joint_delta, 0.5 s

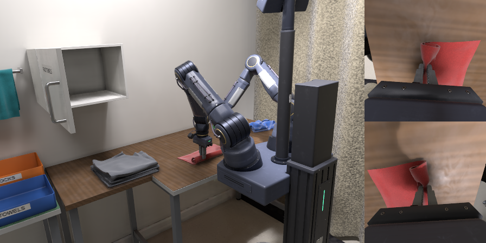R joints -8 53 9 107 -51 36 -33, 431 -86 33, 1 -1 -100, -100 -3 -1, 10. L joints -11 53 6 108 -49 34 -28, 425 75 35, 2 0 -100, 100 3 2, 9. Torso joints 536. Base. Camera -707 957 665, 80 -53 -28, -57 -82 -6

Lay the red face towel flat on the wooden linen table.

R577573592332660760320498 L596567604335660757312498 B500500500
